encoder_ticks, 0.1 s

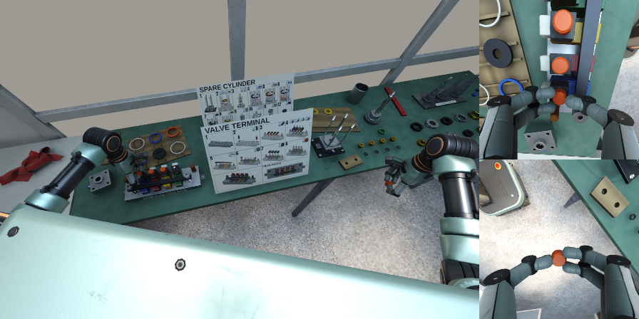R joints 13 37 85 37 -99 14, 478 -468 146, 1 -1 -100, 96 -29 1, 12, tips 0 -17 130, 12 13 131, -12 12 131. L joints -10 47 99 46 -85 29, 384 459 98, 2 1 -100, -92 -38 -2, 12, tips 0 17 130, 12 -13 131, -12 -12 131. Torso joints 893. Base. Camera 120 11 788, 50 8 -86, 17 -99 0
2201,2474,3018,2465,923,2207,12,0,-17,130,12,13,131,-12,12,131,1936,2585,3178,2566,1078,2382,12,0,17,130,12,-13,131,-12,-12,131,893,0,0,2048

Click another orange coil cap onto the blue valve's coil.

2089,2497,3184,2501,903,2358,0,0,-12,127,12,7,128,-12,7,128,1939,2582,3176,2564,1075,2381,20,0,21,130,12,-18,131,-12,-16,131,893,0,0,2048
